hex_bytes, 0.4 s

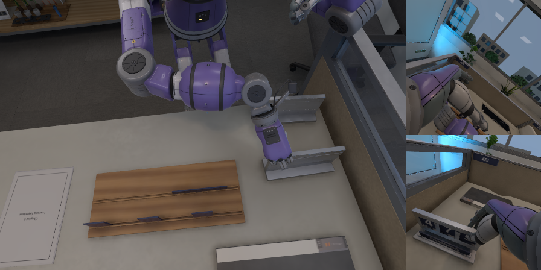R 186 613 255, 34 94 4, 12 1 -99, 10, tips 15 35 125, 24 60 126, 6 60 126, -10 41 66. L 92 224 385, -75 34 -57, -62 -7 78, 96, tips 15 12 123, 21 -106 124, 4 -106 125, -13 -107 122. Base. Camera 729, -6 88 47, 100 7 0

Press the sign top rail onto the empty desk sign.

7FB813807800800800FFF80D87D7E17F67CD7EA8018147ED8008007D8800800800800800800000800800800800800800800800800800800800800800800
